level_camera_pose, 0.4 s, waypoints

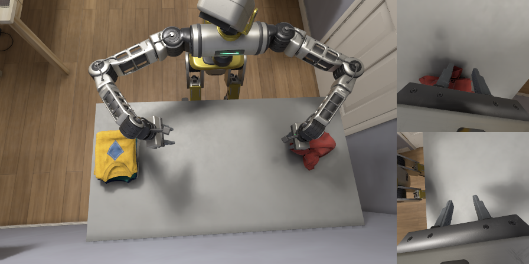R -78 893 223, 54 84 8, 13 1 -99, 46. L 472 1025 235, 0 100 0, -5 0 100, 44. Base. Camera 1902, 4 96 26, 100 -4 0
R481723306554584508513501401046 L618756309500600500495500600044 B500500500

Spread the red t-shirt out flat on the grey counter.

L627765307500600500495500600044
